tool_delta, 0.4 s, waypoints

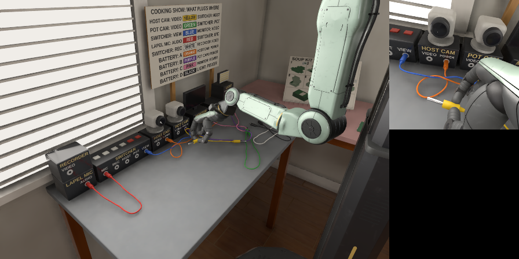R 15 570 917, -27 92 -30, -58 10 81, 0, tips 22 42 128, 25 67 130, 8 54 76, -14 52 67. Base. Camera 635, 0 48 88, 100 -1 0

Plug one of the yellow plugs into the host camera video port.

R544522520475499548500t503521488i504480487m500500500r500500500 B500500500
